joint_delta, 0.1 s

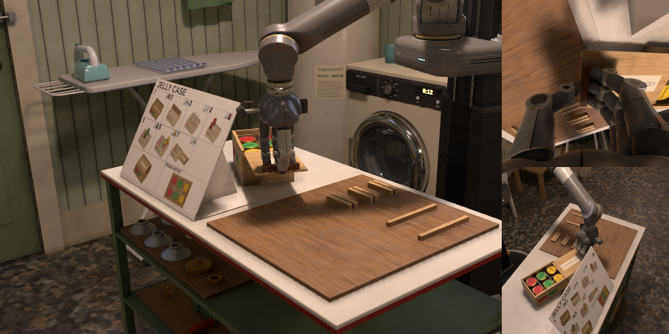R joints -56 70 -54 76 31 76 74, 640 268 122, -2 -9 -100, -13 -99 9, 9, tips 0 -18 175, 30 15 178, 0 15 177, -30 14 178. Torso joints 835. Base. Camera 1110 1615 610, -27 -91 -33, -95 29 -4

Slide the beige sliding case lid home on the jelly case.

R503494500520500489489491t500517493i500489496m500491496r500488495 B500500500
